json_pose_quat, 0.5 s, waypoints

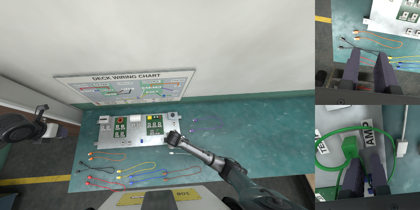R 247 -98 37, 0 0 -100, -100 0 0, 14. L 300 450 337, 0 0 -100, 0 -100 0, 24. Base. Head -4 69. Camera 216 -4 851, 36 -2 -93, -6 -100 0
{"right": {"position": [0.247, -0.098, 0.037], "rotation": [0.002, 0.708, -0.706, 0.000], "gripper": 0.014}, "left": {"position": [0.300, 0.450, 0.337], "rotation": [0.000, 1.000, 0.001, 0.001], "gripper": 0.024}, "base": [0.000, 0.000, 0.000], "head": [-0.063, 1.201]}

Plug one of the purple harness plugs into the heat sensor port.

{"right": {"position": [0.247, -0.094, 0.073], "rotation": [0.002, 0.709, -0.705, 0.000]}}
